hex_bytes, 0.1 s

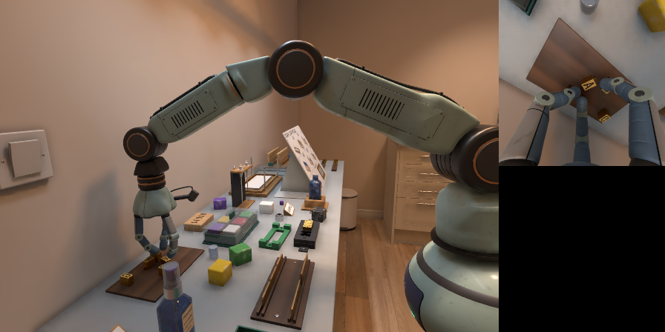R -225 318 615, 1 100 0, -17 0 -98, 24, tips 0 -10 146, 34 20 146, -9 5 147. Base. Camera 369, -1 20 98, 100 4 0

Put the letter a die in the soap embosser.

8027FA82080080080ED54800800800800800800800800800800800800
